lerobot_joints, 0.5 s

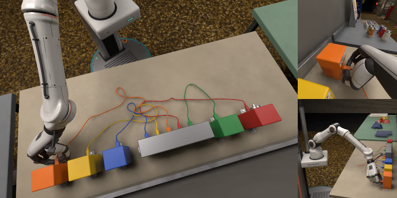R joints 38 50 74 -71 40 123, 660 -583 850, 46 -21 -86, -43 -90 -1, 2, tips 24 50 154, 26 82 157, 9 64 89, -14 62 79, -32 60 72. Torso joints 479. Base. Camera 864 -220 1510, -29 16 -94, 59 81 -4
{"j1.pos": 37.5, "j2.pos": 50.0, "j3.pos": 74.2, "j4.pos": -70.8, "j5.pos": 40.4, "j6.pos": 123.0, "grip.pos": 1, "thumb_x.pos": 24.0, "thumb_y.pos": 50.0, "thumb_z.pos": 154.0, "index_x.pos": 26.4, "index_y.pos": 82.4, "index_z.pos": 156.9, "middle_x.pos": 9.1, "middle_y.pos": 63.8, "middle_z.pos": 88.5, "ring_x.pos": -14.3, "ring_y.pos": 61.8, "ring_z.pos": 79.2, "little_x.pos": -31.5, "little_y.pos": 59.8, "little_z.pos": 72.0, "t1.pos": 479.0, "forward.pos": 0.0, "left.pos": 0.0, "turn_left.pos": 0.0}

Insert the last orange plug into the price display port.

{"j1.pos": 37.5, "j2.pos": 49.9, "j3.pos": 74.4, "j4.pos": -70.6, "j5.pos": 40.3, "j6.pos": 122.8, "grip.pos": 10, "thumb_x.pos": 23.8, "thumb_y.pos": 40.0, "thumb_z.pos": 153.9, "index_x.pos": 25.2, "index_y.pos": 93.8, "index_z.pos": 156.2, "middle_x.pos": 9.1, "middle_y.pos": 62.8, "middle_z.pos": 94.5, "ring_x.pos": -14.3, "ring_y.pos": 58.8, "ring_z.pos": 83.2, "little_x.pos": -30.5, "little_y.pos": 57.8, "little_z.pos": 76.0, "t1.pos": 479.0, "forward.pos": -0.1, "left.pos": 0.1, "turn_left.pos": 0.0}
